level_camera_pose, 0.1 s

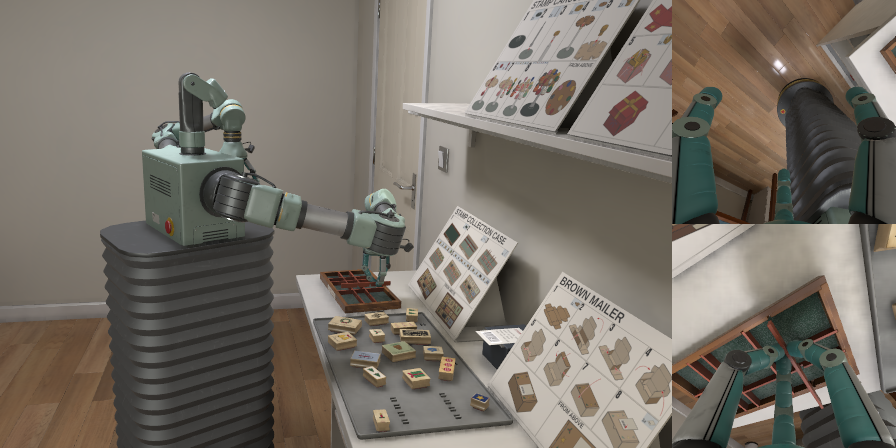R 136 624 1735, 0 100 0, -70 0 -71, 2, tips 0 -7 146, 10 6 147, -6 3 146. L -336 394 2016, 0 100 0, 100 0 -8, 142, tips 0 82 147, 71 -41 147, -71 -41 147. Base. Camera 1507, 0 25 97, 100 -2 0
R534656684500600500430500429002t500500500i500500500m500500500 L416598754500600500600500492142t500500500i500500500m500500500 B500500500

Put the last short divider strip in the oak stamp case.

R534659685500600501430500429000t500507497i491494494m507497496
